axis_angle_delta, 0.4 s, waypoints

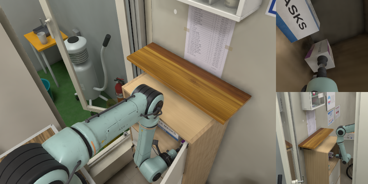R 793 -71 62, 100 -6 -4, 3 -17 98, 0. Camera 337 -382 996, 41 57 -71, 76 -65 -8

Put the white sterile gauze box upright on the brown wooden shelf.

position: -12.6 3.2 6.8; rotation: 0.08 0.63 -0.77 11.9
